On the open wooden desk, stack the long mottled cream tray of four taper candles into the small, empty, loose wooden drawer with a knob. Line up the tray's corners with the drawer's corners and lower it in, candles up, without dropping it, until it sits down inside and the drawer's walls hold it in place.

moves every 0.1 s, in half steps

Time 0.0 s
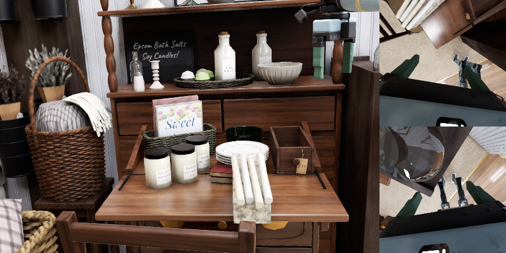C515 R678534551500600500579500562110e737494598 L588535487501600500579499562110e616496417

hold
L490508498503504501500
L474520492505510502500
L458534486508516503500
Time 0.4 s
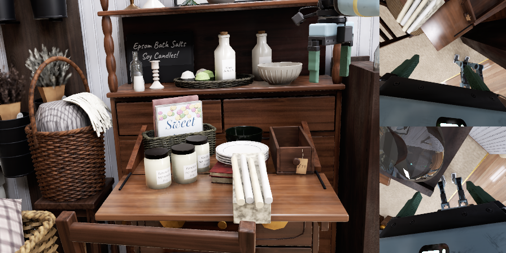C515 R678534551500600500579500562110e737494598 L584538486500600503582499558110e615499416

L445544481511522504500
L433552478514526502500
L423560476515530504500
L418564474516532506500
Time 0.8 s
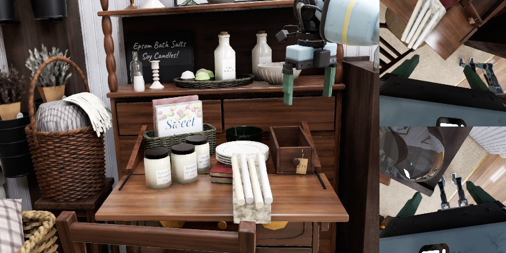C515 R678534551500600500579500562110e737494598 L569549481499599514592495539110e612513413

L418566474518534505500
L418566474519534507500
L418564474517534508500
L424558478516530506500
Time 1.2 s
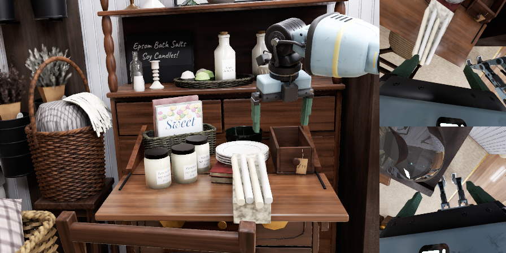C515 R678534551500600500579500562110e737494598 L551564475501596528599495514110e611522412

L435550483513526505500
L441546485511524506500
L447546489511522506500
L453550493511518506500
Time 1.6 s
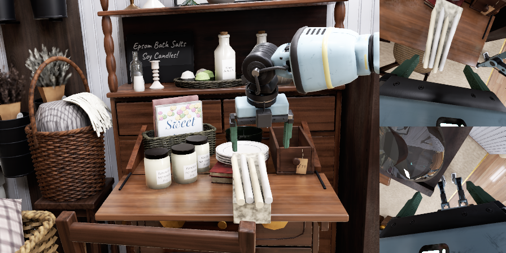C515 R678534551500600500579500562110e737494598 L539575472504593536600497496110e608516420

L459554497509516505500
L470560503506512504500
L483566510505508502500
L492558512
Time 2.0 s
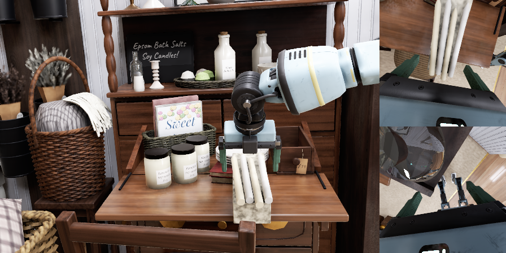C515 R678534551500600500579500562110e737494598 L534588472506592540599499488110e603518429

L498540510
L501520506
hold
hold
hold
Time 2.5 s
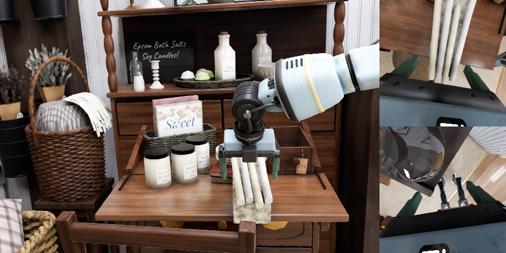C515 R678534551500600500579500562110e737494598 L534592473505592540599500488110e602520431

L503518501
L503534503
L502542505
L502540508
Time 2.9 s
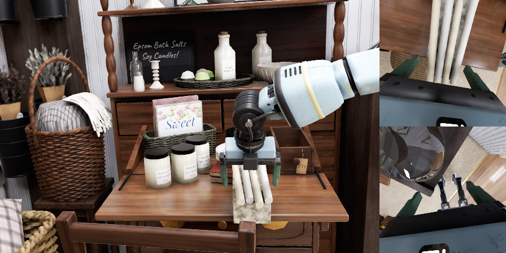C515 R678534551500600500579500562110e737494598 L534598474505592540599499489110e602522432

L502534508
L502524505
L502512504
L501504502
